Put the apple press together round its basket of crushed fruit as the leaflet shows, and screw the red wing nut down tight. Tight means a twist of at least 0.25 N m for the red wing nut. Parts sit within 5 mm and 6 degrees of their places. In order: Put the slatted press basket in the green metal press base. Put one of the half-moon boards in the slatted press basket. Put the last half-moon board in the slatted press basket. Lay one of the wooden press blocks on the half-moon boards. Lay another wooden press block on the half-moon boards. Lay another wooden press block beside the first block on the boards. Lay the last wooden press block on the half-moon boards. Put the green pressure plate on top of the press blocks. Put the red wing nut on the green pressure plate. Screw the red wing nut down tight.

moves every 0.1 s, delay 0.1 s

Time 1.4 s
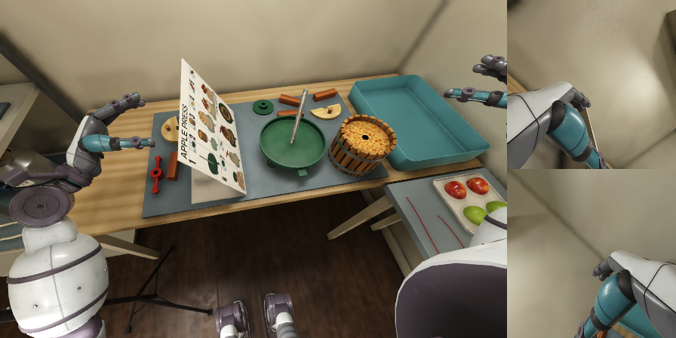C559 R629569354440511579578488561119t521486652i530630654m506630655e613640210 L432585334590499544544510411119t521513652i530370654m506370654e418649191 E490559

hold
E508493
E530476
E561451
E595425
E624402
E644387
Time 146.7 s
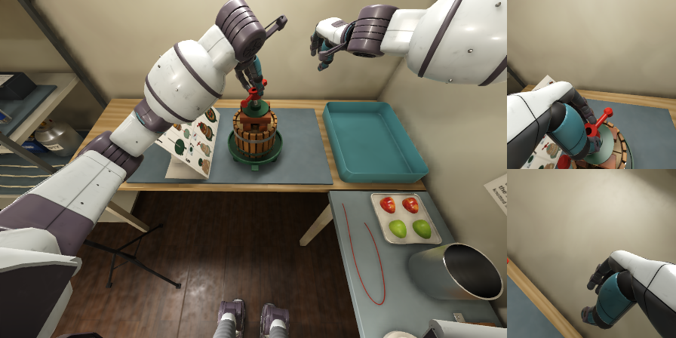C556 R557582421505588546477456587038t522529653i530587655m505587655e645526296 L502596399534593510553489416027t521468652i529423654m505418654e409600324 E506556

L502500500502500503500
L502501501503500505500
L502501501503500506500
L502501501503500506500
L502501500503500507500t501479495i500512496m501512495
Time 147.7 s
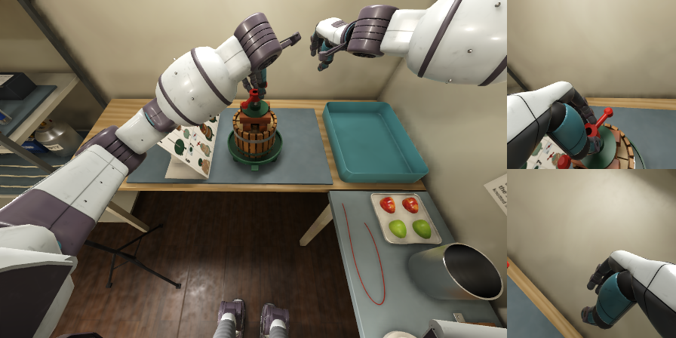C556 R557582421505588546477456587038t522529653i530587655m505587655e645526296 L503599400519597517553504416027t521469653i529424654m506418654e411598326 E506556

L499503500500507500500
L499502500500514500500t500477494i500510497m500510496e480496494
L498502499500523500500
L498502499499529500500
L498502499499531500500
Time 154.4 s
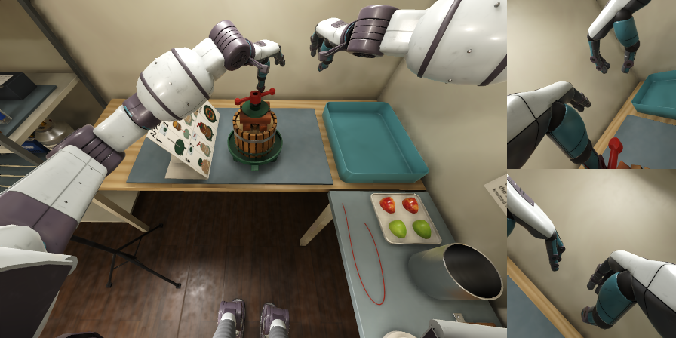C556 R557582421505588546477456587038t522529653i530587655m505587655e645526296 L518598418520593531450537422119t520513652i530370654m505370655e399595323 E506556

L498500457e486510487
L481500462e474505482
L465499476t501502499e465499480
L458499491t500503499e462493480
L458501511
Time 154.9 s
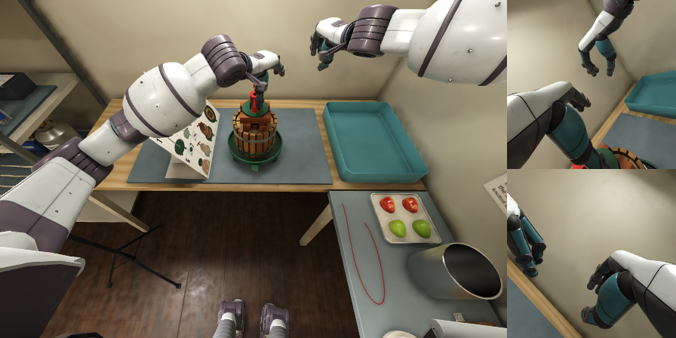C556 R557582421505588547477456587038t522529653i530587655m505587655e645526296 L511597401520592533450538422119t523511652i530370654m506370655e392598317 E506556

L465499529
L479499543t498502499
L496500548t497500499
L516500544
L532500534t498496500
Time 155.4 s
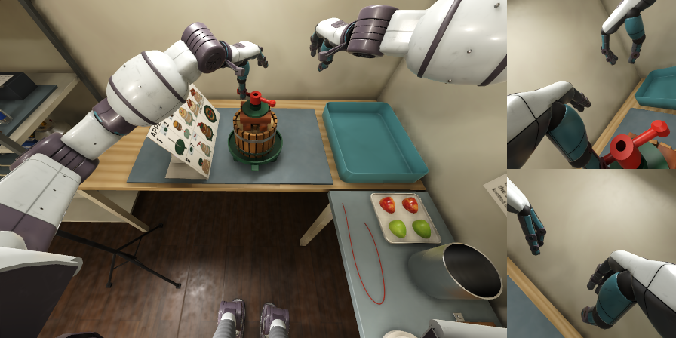C556 R557582421505588546477456587038t522529653i530587655m505587655e645526296 L500598418520593531450537422119t522516650i530370654m506370655e386593316 E506556

L543500516t500494501e537501521
L546500498t501494502
L540500478
L529500464
L510500456t502499500
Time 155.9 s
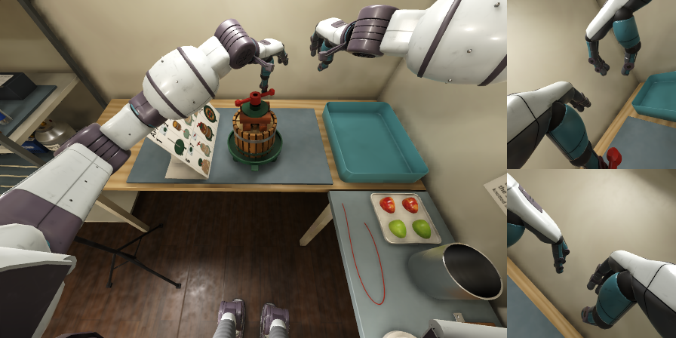C556 R557582421505588546477456587038t522529653i530587655m505587655e645526296 L520598419520593531450537422119t520509652i530370654m506370655e403595325 E506556

L492501455t502500500
L474501464t502501500e467503481
L462501477t502502500e460496479
L455501497t502502500e461491481
L457501514e468488485
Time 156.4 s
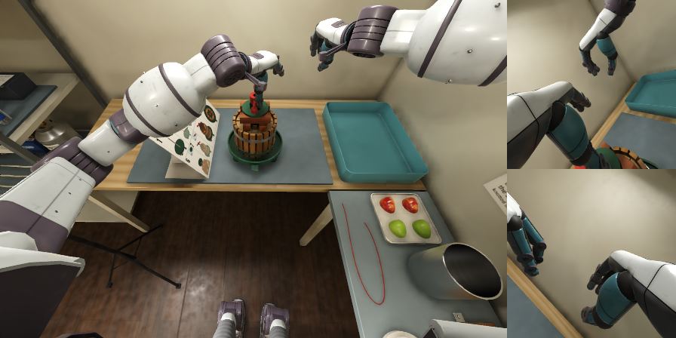C556 R557582421505588547477456587038t522529653i530587655m505587655e645526296 L511598402520592532450538422117t523507653i530370654m506370655e392598317 E506556

L467502531
L481500543t498500499
L502501546t497499500
L520501542t496498500
L536501528
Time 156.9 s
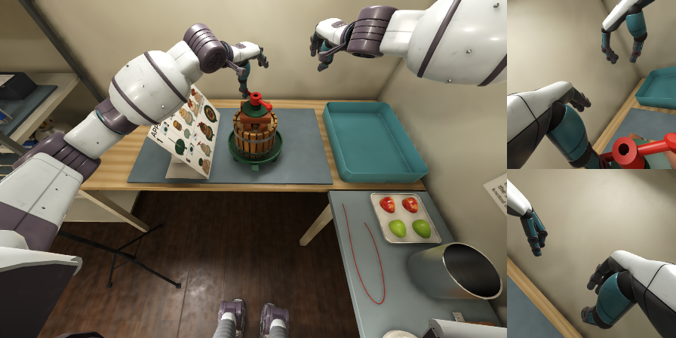C556 R557582422505588546477456587038t522529653i530587655m505587655e645526296 L502599419520593531450537422119t523510652i530370654m506370655e387594316 E506556

L544500512
L545500491e530506513
L538500474
L523500460t502500500
L506500454
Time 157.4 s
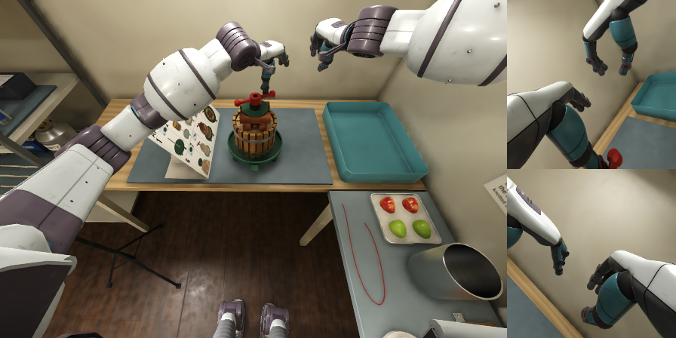C556 R557582421505588546477456587038t522529653i530587655m505587655e645526296 L521599418520593531450537422118t520508652i530370654m506370655e403595324 E506556

L486501457t503501500
L470501466
L458501484e459495479
L455501501e461489482
L460501521t499503499e473486490
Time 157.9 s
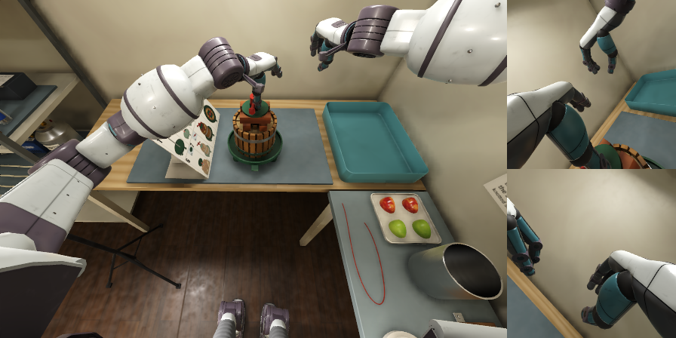C556 R557582421505588547477456587038t522529653i530587655m505587655e645526296 L509599402520592532450538422117t524507652i530370654m506370655e391599316 E506556

L471501535t499501500e488487499
L489501545t498500500e506490511
L506501546t498499500
L525501537t497498500
L539500525
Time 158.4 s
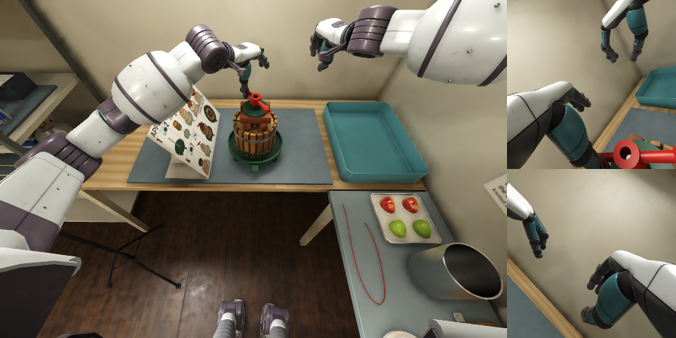C556 R557582421505588546477456587038t522529653i530587655m505587655e645526296 L502600420520593531450537422119t523509652i530370654m506370655e388593317 E506556

L546500505
L544500486
L533500469
L520500459t502499500e502510494
L503501459e489508489
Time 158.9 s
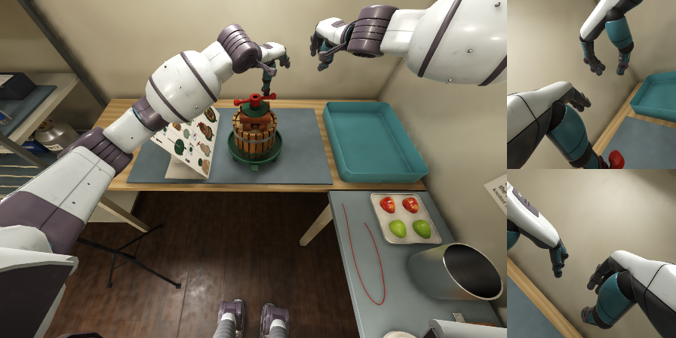C556 R557582421505588546477456587038t522529653i530587655m505587655e645526296 L521600417520593531450537422118t520508652i530370654m506370655e403597324 E506556

L491500465e482506487
L484502474t502501500e479504487
L483501483
L486500491
L491500495
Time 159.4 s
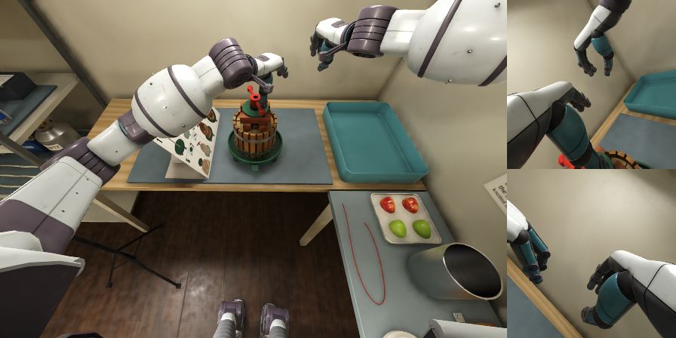C556 R557582421505588547477456587038t522529653i530587655m505587655e645526296 L516600402520593532450538422117t523507652i530370654m506370655e395600318 E506556

L495500498
hold
Lt499501500
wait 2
Lt498501500
hold
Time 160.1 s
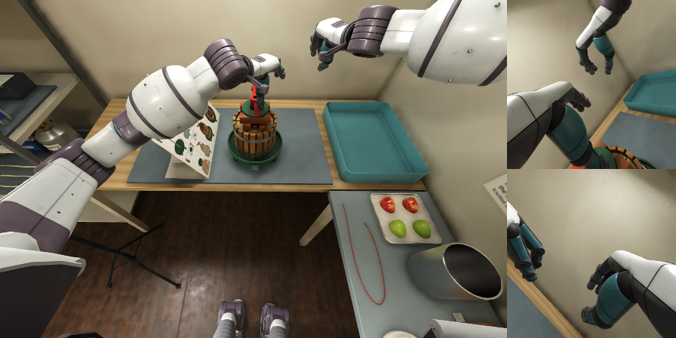C556 R557582421505588546477456587038t522529653i530587655m505587655e645526296 L515600402520593532450537422118t523508652i530370654m506370655e393599316 E506556

hold
hold
hold
Lt498500500
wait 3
Lt498500499
hold
hold
Lt498501500
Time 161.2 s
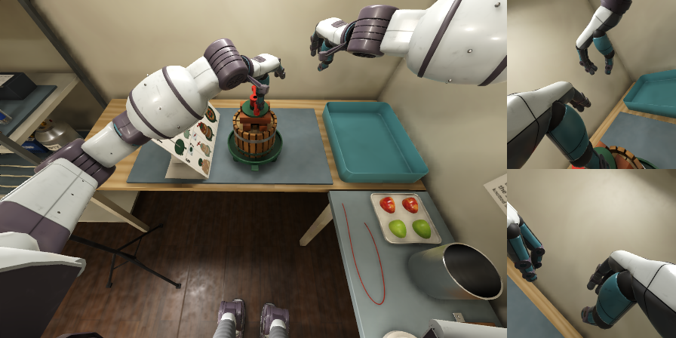C556 R557582421505588546477456587038t522529653i530587655m505587655e645526296 L515600402520593532450538422117t522507652i530370654m506370655e393599316 E506556

hold
hold
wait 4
Lt499500500
L498500499
L493500498
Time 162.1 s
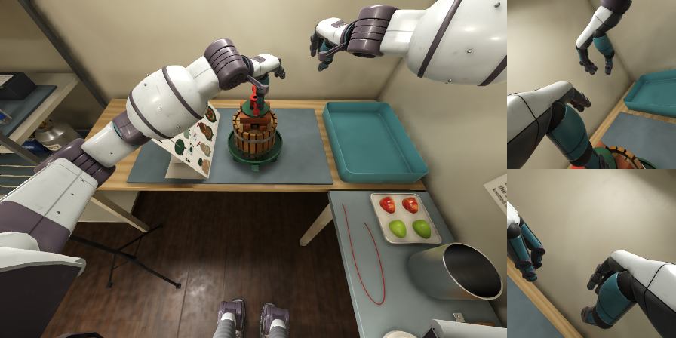C556 R557582421505588546477456587038t522529653i530587655m505587655e645526296 L515600402520593532450537422118t522508652i530370654m506370655e393599316 E506556

L488500498
L486500499
L486501500
L486501502t500501499
L486501504
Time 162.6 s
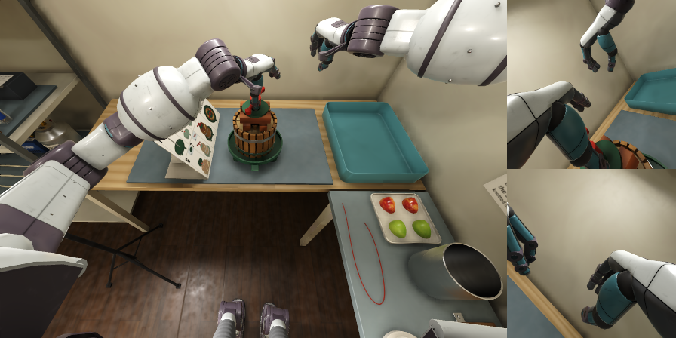C556 R557582421505588547477456587038t522529653i530587655m505587655e645526296 L509600401520593532450538422117t522507653i530370654m506370655e388599314 E506556

L487500506
L487500507
L488500508
L489500508t495501500
Lt492501500
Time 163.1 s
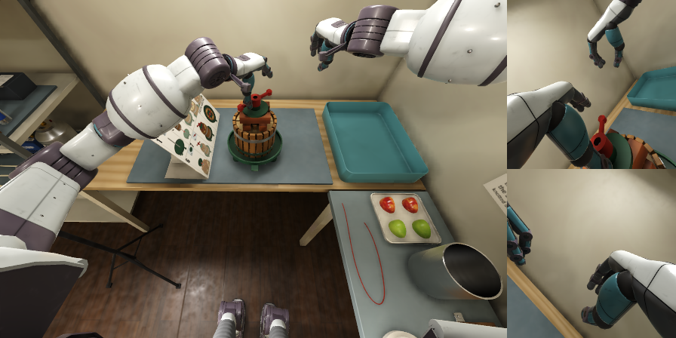C556 R557582421505588547477456587038t522529653i530587655m505587655e645526296 L503600404520593532450538422117t528507652i530370654m506370655e384597312 E506556

L496501503t489501500
Lt487501499
Lt486500499
Lt485500499
Lt484500499
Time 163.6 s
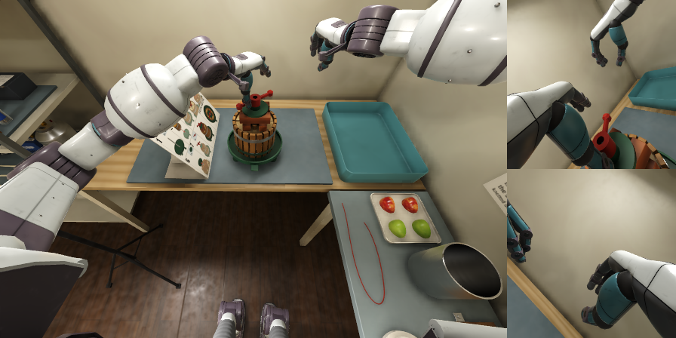C556 R557582421505588547477456587038t522529653i530587655m505587655e645526296 L502600404520593531451537421117t529507652i530370654m506370655e383597312 E506556

Lt483500499
Lt483499498
Lt482499498
hold
Lt483499498
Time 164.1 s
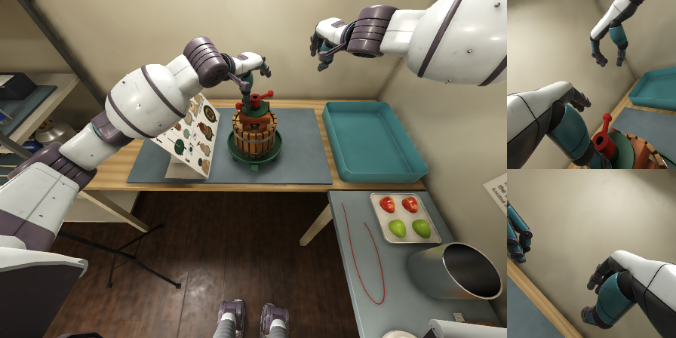C556 R557582421505588547477456587038t522529653i530587655m505587655e645526297 L502600404521593531452537421117t525507652i530370654m506370655e384597312 E506556

Lt483499498
Lt482499498
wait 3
Lt482499498
hold
hold
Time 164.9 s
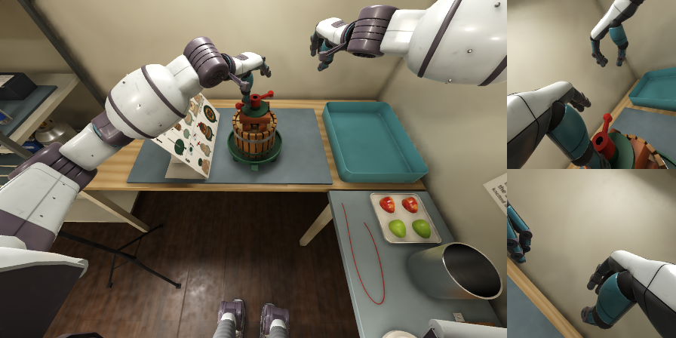C556 R557582421505588547477456587038t522529653i530587655m505587655e645526297 L502600404521593531452537421117t523507652i530370654m506370655e384597312 E506556

hold
L503500500
L510497497t482498498
L508483497503502501500t484498498
L497471499505501502500t489496499e496486506
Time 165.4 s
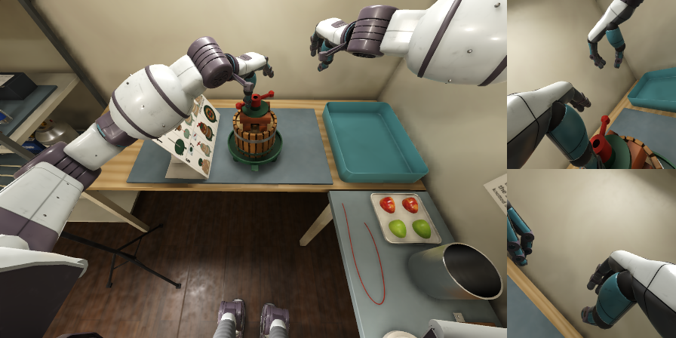C556 R557582421505588546477456587038t522529653i530587655m505587655e645526296 L505599403520593531452537421119t512509651i530370654m506370655e386598313 E506556

L478484501510499502500t495497499e480492490
L463509500515496502500t509505501e469507469
L455528500518494502500t514508501
L454527501519494502500t512507501
L455530502519493502500t508505500
